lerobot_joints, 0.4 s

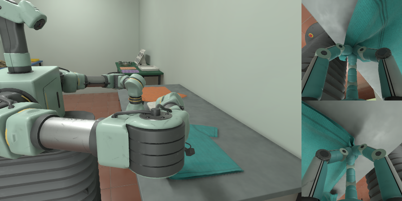R joints 96 34 -101 106 -117 98 42, 478 -144 36, 0 0 -100, -100 1 0, 0, tips 0 -5 142, 7 2 143, -8 1 143. L joints 79 37 -77 122 -138 124 39, 412 145 42, 0 0 -100, 100 -1 0, 1, tips 0 10 143, 8 -3 142, -8 -3 142. Torso joints 262. Base. Camera 293 -645 473, 22 92 -32, 97 -23 2
{"right_j1.pos": 95.8, "right_j2.pos": 34.0, "right_j3.pos": -100.6, "right_j4.pos": 106.2, "right_j5.pos": -117.4, "right_j6.pos": 98.0, "right_j7.pos": 42.1, "right_grip.pos": 0, "right_thumb_x.pos": 0.0, "right_thumb_y.pos": -5.0, "right_thumb_z.pos": 142.2, "right_index_x.pos": 7.4, "right_index_y.pos": 2.1, "right_index_z.pos": 143.3, "right_middle_x.pos": -8.0, "right_middle_y.pos": 1.5, "right_middle_z.pos": 143.0, "left_j1.pos": 79.1, "left_j2.pos": 37.2, "left_j3.pos": -77.2, "left_j4.pos": 121.7, "left_j5.pos": -137.7, "left_j6.pos": 124.0, "left_j7.pos": 39.4, "left_grip.pos": 1, "left_thumb_x.pos": 0.0, "left_thumb_y.pos": 10.0, "left_thumb_z.pos": 143.0, "left_index_x.pos": 7.6, "left_index_y.pos": -2.6, "left_index_z.pos": 142.4, "left_middle_x.pos": -7.7, "left_middle_y.pos": -2.6, "left_middle_z.pos": 142.2, "t1.pos": 262.4, "forward.pos": 0.0, "left.pos": 0.0, "turn_left.pos": 0.0}

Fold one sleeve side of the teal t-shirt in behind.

{"right_j1.pos": 95.6, "right_j2.pos": 35.8, "right_j3.pos": -99.9, "right_j4.pos": 114.1, "right_j5.pos": -118.6, "right_j6.pos": 98.6, "right_j7.pos": 47.9, "right_grip.pos": 12, "right_thumb_x.pos": 0.0, "right_thumb_y.pos": 9.9, "right_thumb_z.pos": 132.2, "right_index_x.pos": -17.5, "right_index_y.pos": -9.9, "right_index_z.pos": 124.1, "right_middle_x.pos": 17.1, "right_middle_y.pos": -9.6, "right_middle_z.pos": 123.8, "left_j1.pos": 78.0, "left_j2.pos": 38.0, "left_j3.pos": -76.3, "left_j4.pos": 129.0, "left_j5.pos": -137.7, "left_j6.pos": 125.7, "left_j7.pos": 44.9, "left_grip.pos": 8, "left_thumb_x.pos": 0.0, "left_thumb_y.pos": -6.6, "left_thumb_z.pos": 132.8, "left_index_x.pos": -15.4, "left_index_y.pos": 8.6, "left_index_z.pos": 125.1, "left_middle_x.pos": 15.2, "left_middle_y.pos": 8.4, "left_middle_z.pos": 124.8, "t1.pos": 262.4, "forward.pos": 0.0, "left.pos": -0.1, "turn_left.pos": 0.0}
